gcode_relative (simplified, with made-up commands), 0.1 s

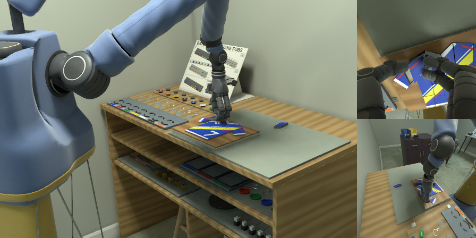R 647 -497 910, -1 1 -100, -77 -64 0, 28, tips 0 -27 159, 15 23 160, -15 23 160. Base. Camera -1140 -1144 1579, 85 40 -33, 41 -91 -7

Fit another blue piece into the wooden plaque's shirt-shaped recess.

G91 G1 X-0.1 Y-0.1 Z-0.9 A-0.4 B0.1 C0.6 S13.2
